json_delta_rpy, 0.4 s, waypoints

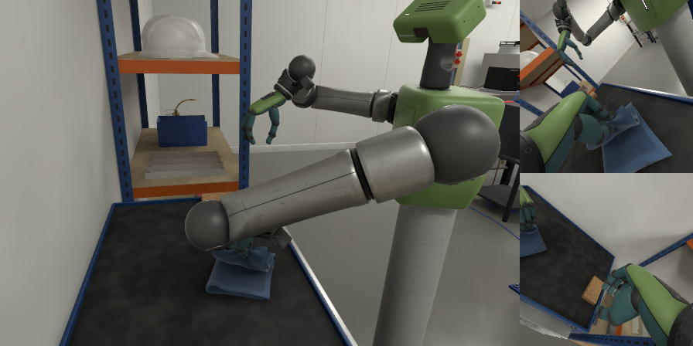R 493 30 215, 5 1 -100, 93 36 5, 31, tips 15 24 124, 21 70 125, 4 69 125, -13 70 122, -28 72 109. L 479 362 71, 1 -35 -94, 9 93 -35, 0, tips 16 -39 124, 21 -55 127, 3 -50 125, -13 -47 122, -27 -49 109. Camera 381 948 464, 11 -93 -35, -99 -13 3

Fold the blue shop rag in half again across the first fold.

{"right": {"position": {"x": 0.0, "y": -0.3, "z": 0.1}, "thumb": {"thumb_x": 0.2, "thumb_y": -0.3, "thumb_z": 0.0}, "index": {"index_x": 0.0, "index_y": 0.2, "index_z": 0.0}, "ring": {"ring_x": 0.0, "ring_y": -0.1, "ring_z": 0.0}, "little": {"little_x": 0.0, "little_y": -0.2, "little_z": 0.0}}, "left": {"position": {"x": -0.2, "y": 5.8, "z": -7.4}, "rotation": {"roll": 0.3, "pitch": 0.1, "yaw": 0.0}, "thumb": {"thumb_x": 3.6, "thumb_y": -30.4, "thumb_z": -16.0}, "index": {"index_x": -1.1, "index_y": 21.4, "index_z": -9.4}, "middle": {"middle_x": 2.4, "middle_y": 8.2, "middle_z": -5.5}, "ring": {"ring_x": 0.0, "ring_y": 0.1, "ring_z": -0.1}, "little": {"little_x": 0.3, "little_y": -0.3, "little_z": -0.1}}}
